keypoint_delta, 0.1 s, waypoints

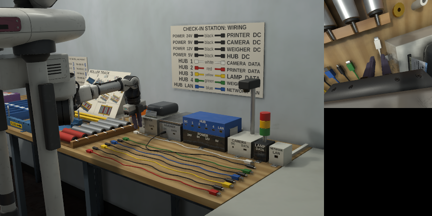R -137 473 1799, 10 99 11, 72 -15 68, 17. Base. Camera 523, -1 21 98, 100 4 0

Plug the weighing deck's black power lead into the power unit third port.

R502512508500500501500500501 B500499500
